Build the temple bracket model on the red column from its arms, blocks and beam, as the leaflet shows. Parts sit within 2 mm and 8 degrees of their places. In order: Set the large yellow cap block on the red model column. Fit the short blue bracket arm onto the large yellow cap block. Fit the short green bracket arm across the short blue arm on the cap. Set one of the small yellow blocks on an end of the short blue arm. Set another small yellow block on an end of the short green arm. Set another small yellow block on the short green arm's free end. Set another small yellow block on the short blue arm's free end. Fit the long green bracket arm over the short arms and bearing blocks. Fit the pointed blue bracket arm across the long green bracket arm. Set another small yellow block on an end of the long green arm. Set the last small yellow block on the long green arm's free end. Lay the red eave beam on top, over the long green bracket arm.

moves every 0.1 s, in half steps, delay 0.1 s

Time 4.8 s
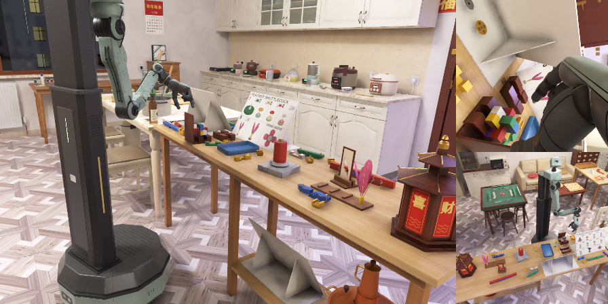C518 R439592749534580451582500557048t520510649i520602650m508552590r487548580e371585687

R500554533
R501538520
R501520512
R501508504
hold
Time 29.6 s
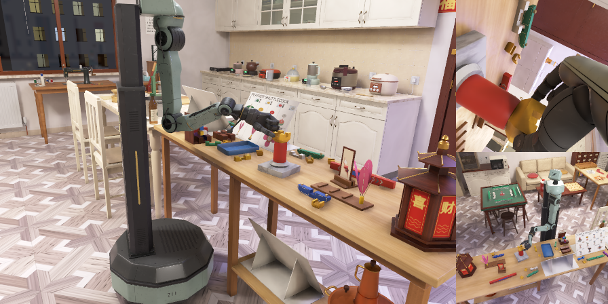C518 R558596618564531430570514570035t520519649i520595650m508552579r487550569e432598678

Rt500495500i500505500m500500501r500500501
Rt500491501i500508500m500500505r500499505
Rt500494500i500504500m500500507r500499507
Rm500501507r500499507
R500490500i499498500m500501505r500500505
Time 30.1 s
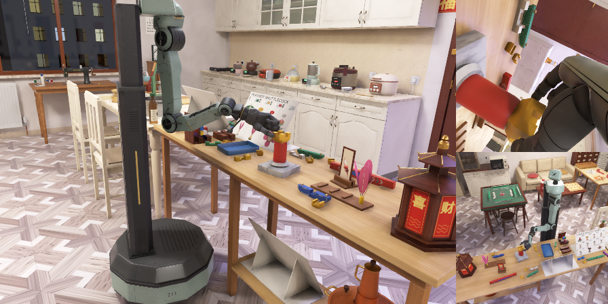C518 R558596618564531430570514570046t520512649i520602650m508552583r487549574e432598678

R502474499t499501500i499499500m500500503
R511462487502500501500m500500502
R528458466505502503500
R547460442510504506500
R558470422517508508500
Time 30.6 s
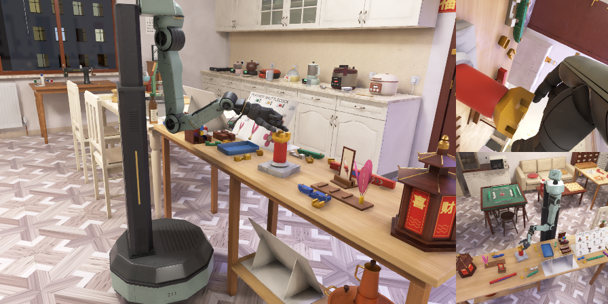C518 R560588615563533430571513570045t519512649i519600650m508552589r487549579e439598674

R554486407520510511500
R539506399523510515500
R526526396524510514500
R516542398526510514500
R512554404526508514500
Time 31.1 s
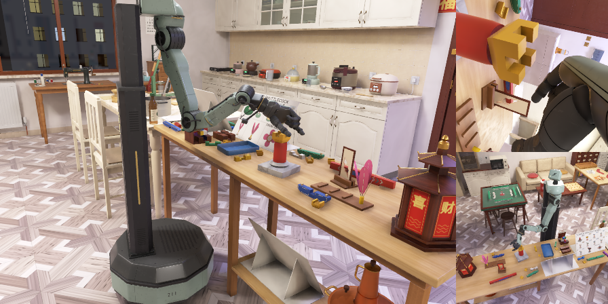C518 R572588589553552433575508565045t519512649i519600650m508552589r487549579e462590654

R513560410524508512500
R515560417523508510500
R516556427521508509500
R514554434517506508500
R514552443514504507500
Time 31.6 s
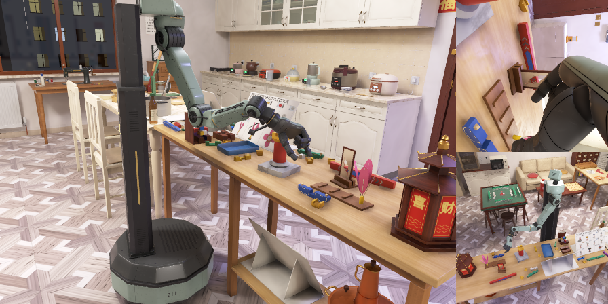C518 R576604566541572444579502561045t519512649i519600650m508552589r487549579e472579636

R513546449512504505500
R511536462507502504500
R506524476503502503500
R501512489
R499504498500500500500
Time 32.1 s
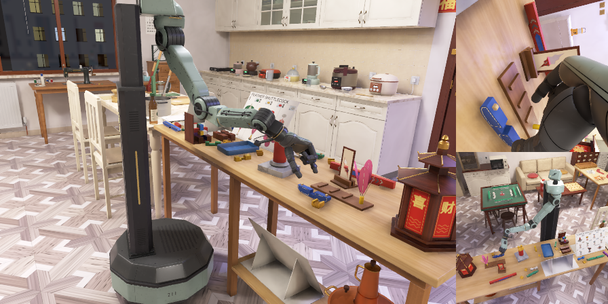C518 R579615553536579450581500559045t519512649i519600650m508552589r487549579e479568625

hold
hold
R499510504t500503500i500498500
R500520506t500507500i500494500
R498530507500502500500t500510500i500491500
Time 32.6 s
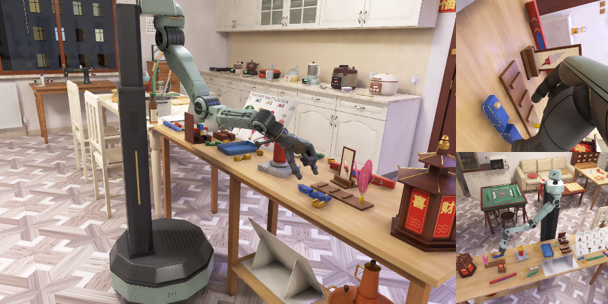C518 R579617553536579450581500559044t519513649i519600650m508552589r487549579e479568625

R498534507t500511500i500490500
R498540507t500510500i500490500
R499538504t500502500i500494500
R501534502t500502500i500495500
R500526500t501500500
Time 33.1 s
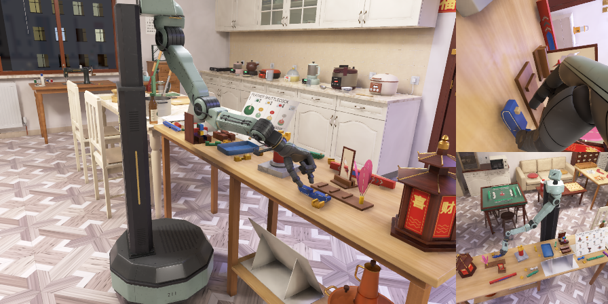C518 R578626555535579450582500558023t519527649i519586650m508552589r487549579e478569626

R500518500t501508499i502490498m500500498r500500499
R499512502t500502500i500499500m500500501r500500501
R500506500m500500501
R500502500
hold
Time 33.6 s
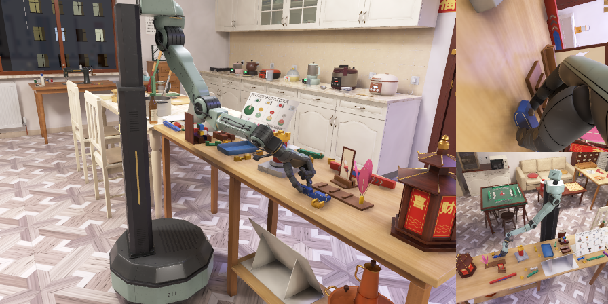C518 R578631555536579450582500558018t520530649i520582650m508552589r487549580e479568625

hold
Rt500502500i500497500
Rt500505500i501493500
Rt500505500
Rt500505500i501493500
Rt500504500i501494500
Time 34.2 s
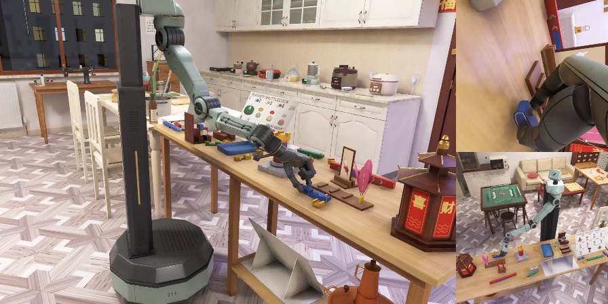C518 R578631555535579450582500558013t520533649i521577650m508552589r487549580e479568625

Rt500504500i501494500
Rt500504500i501493500
Rt500505499i500493498r500500499
Rt501516495i502484494m500500497r500500497
Rt503526491i505475489m500499496r500500496
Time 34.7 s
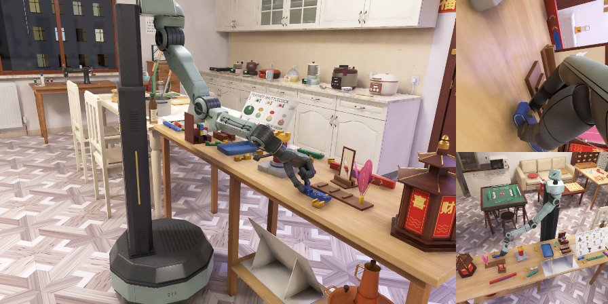C518 R578631555536579450582500558007t519536649i521571651m508552589r487549580e479568625

Rt503528489i505474488m500500496r500500496
Rt503528490i502472488m500500496r500500497
Rt506527491i500472488m500500496r500500497
Rm500500496r500500497
Rt508527490m500500496r500500497
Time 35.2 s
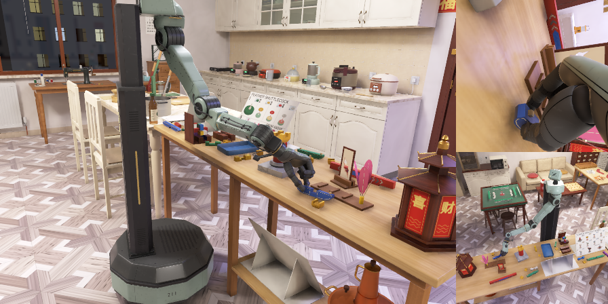C518 R578631555536579450582500558003t516539648i525570651m508552583r487549574e479568625

Rt509528490r500501497
Rt510528490
hold
Rt506528490
Rt503528490
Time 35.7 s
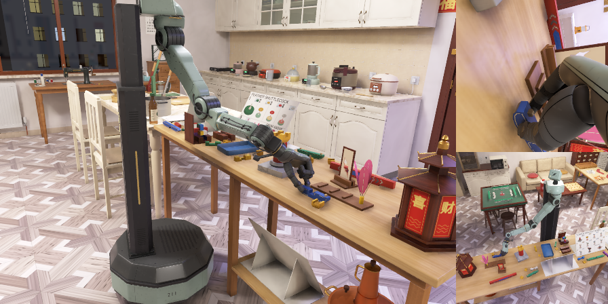C518 R578631555535579450582500558004t521537649i521570650m508552579r487550570e479568625

Rt502528490
hold
hold
hold
hold
R500490500
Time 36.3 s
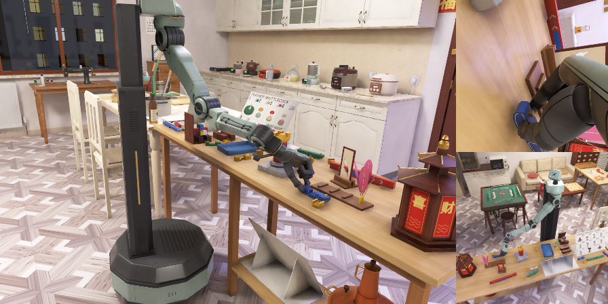C518 R578631555535579450582500558004t520538649i521570650m508552579r487550570e479568625

R500482500
R500476500
R500474500
R500482500
hold
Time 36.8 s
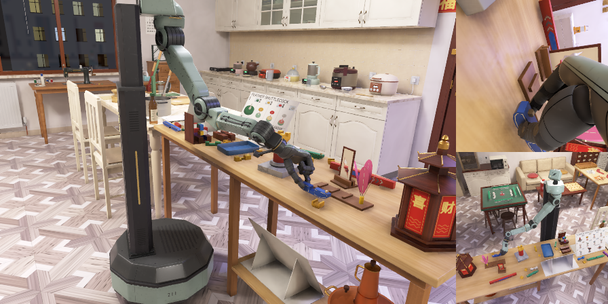C518 R578626555536579450582500558004t520538649i521570650m508552579r487550570e478569626

hold
R497482505
R492462510
R481450524500498500500
R472446536500496500500
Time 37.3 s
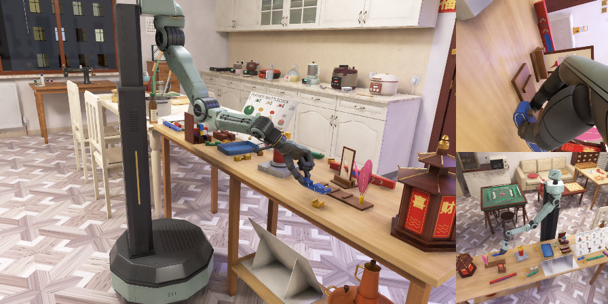C518 R578622556536579450582500558004t520538649i521570650m508552579r487550570e477571627

R467440546
R464434551500496500500
R461430554500494500500
R458426561500492500500
R456424570500492500500
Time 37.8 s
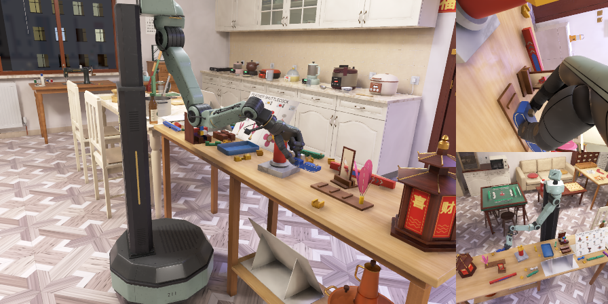C518 R568604569538578451579500561004t520538649i521570650m508552579r487550570e470580636

R458426582501492502500
R462432591501492502500
R470444603501492502500
R475456610501492502500
R483470614502492499500
